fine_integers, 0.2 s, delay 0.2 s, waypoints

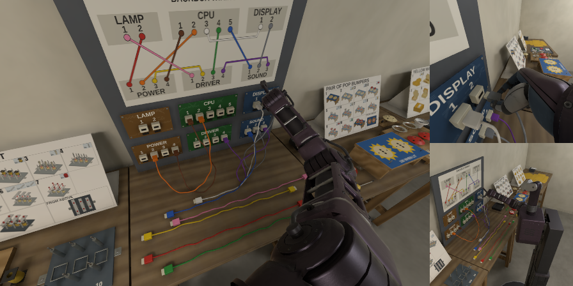R 487 -656 1118, 62 -25 -74, -34 -94 3, 8, tips 16 24 105, 14 52 106, 6 38 52, -8 36 47, -18 35 42. Base. Head -38 43. Camera 116 -55 1524, 58 -44 -68, -61 -79 0
48677,-65642,111755,27569,-4670,10500,800,1563,2428,10457,1350,5160,10584,583,3815,5217,-811,3647,4697,-1847,3517,4224,0,0,0,-6563,7516

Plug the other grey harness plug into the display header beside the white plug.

49288,-65646,111776,27519,-4230,10440,0,1507,3673,10062,1550,3760,10084,579,3766,5276,-820,3619,4685,-1826,3520,4214,-6,-51,-3,-6559,7516
